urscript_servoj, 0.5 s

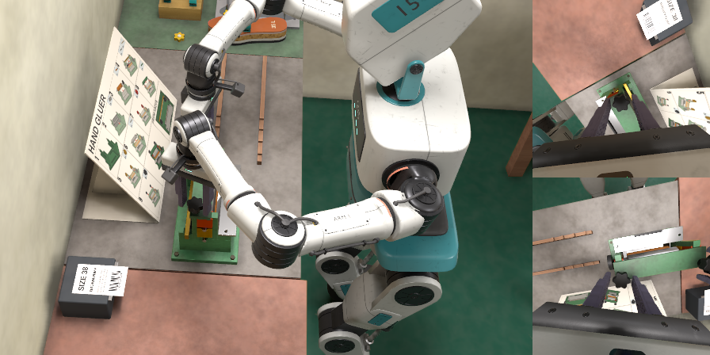R joints 100 21 -92 85 -80 93 -95, 491 -70 195, 0 0 -100, 35 94 0, 49. L joints 103 28 -95 88 -79 92 127, 497 123 196, 0 0 -100, 93 -37 0, 49. Torso joints 356. Base. Camera 407 1136 1616, -4 -61 -79, -100 -1 5
servoj([1.7540, 0.3595, -1.5991, 1.4755, -1.4023, 1.6194, -1.6641]) # right
rq_move(157) # right
servoj([1.7949, 0.4913, -1.6577, 1.5288, -1.3758, 1.5981, 2.2236]) # left
rq_move(157) # left
set_torso([0.356])
set_base([0.000, 0.000, 0.0000])

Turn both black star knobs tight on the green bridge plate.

servoj([1.7517, 0.3531, -1.5963, 1.4710, -1.4082, 1.6281, -1.7656]) # right
rq_move(255) # right
servoj([1.7968, 0.4912, -1.6606, 1.5285, -1.3739, 1.5962, 2.3170]) # left
rq_move(255) # left
set_base([0.000, 0.000, 0.0001])
